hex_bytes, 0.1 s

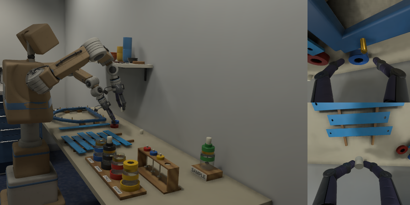R -168 336 1630, 26 96 14, -49 0 87, 15, tips 0 -15 144, 0 16 145. L -265 501 1995, 52 85 7, -13 0 99, 72, tips 0 44 146, 0 -44 147. Base. Camera 527, 1 18 98, 100 -4 0

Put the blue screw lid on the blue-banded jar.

800800800800800800FF680080080080080080080880181D8008008006E5800800800800800800800800800
